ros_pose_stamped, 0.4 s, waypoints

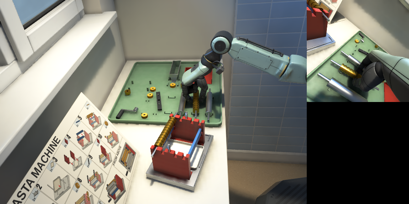R 492 307 41, -8 -9 -99, 71 70 -12, 6, tips 19 39 148, 22 76 150, 8 52 82, -13 49 72. Base. Camera -211 913 720, 70 -40 -59, -56 -82 -11
pose: {position: {x: 0.4918, y: 0.3071, z: 0.0410}, orientation: {x: -0.384, y: -0.921, z: 0.057, w: 0.021}}
gripper: {position: 0.0057}
thumb: {thumb_x: 0.0186, thumb_y: 0.0392, thumb_z: 0.1482}
index: {index_x: 0.0215, index_y: 0.0761, index_z: 0.1499}
middle: {middle_x: 0.0082, middle_y: 0.0520, middle_z: 0.0818}
ring: {ring_x: -0.0133, ring_y: 0.0488, ring_z: 0.0725}
base: {forward: 0.0000, left: 0.0000, turn_left: 0.000}

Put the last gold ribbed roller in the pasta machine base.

pose: {position: {x: 0.4918, y: 0.3068, z: 0.0707}, orientation: {x: -0.384, y: -0.921, z: 0.056, w: 0.021}}
gripper: {position: 0.0000}
thumb: {thumb_x: 0.0236, thumb_y: 0.0722, thumb_z: 0.1341}
index: {index_x: 0.0266, index_y: 0.0438, index_z: 0.1361}
middle: {middle_x: 0.0082, middle_y: 0.0520, middle_z: 0.0778}
ring: {ring_x: -0.0133, ring_y: 0.0506, ring_z: 0.0680}
